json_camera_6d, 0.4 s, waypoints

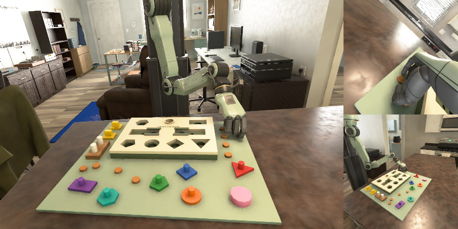R 245 78 808, 7 92 39, 19 37 -91, 23, tips 23 27 129, 22 85 130, 8 52 90, -13 48 80. Base. Camera 426, -7 -91 -41
{"arm": {"position": [0.245, 0.078, 0.808], "rotation": [0.979, -0.138, 0.148, 0.189, 0.368, -0.910], "gripper": 0.023, "thumb": [0.023, 0.027, 0.129], "index": [0.022, 0.085, 0.130], "middle": [0.008, 0.052, 0.090], "ring": [-0.013, 0.048, 0.080]}, "base": [0.000, 0.000, 0.000]}

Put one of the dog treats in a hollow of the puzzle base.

{"arm": {"position": [0.245, 0.080, 0.808], "rotation": [0.979, -0.137, 0.148, 0.189, 0.368, -0.910], "gripper": 0.015, "thumb": [0.023, 0.032, 0.129], "index": [0.023, 0.080, 0.130], "middle": [0.008, 0.053, 0.090], "ring": [-0.013, 0.048, 0.080]}, "base": [0.000, 0.000, 0.000]}
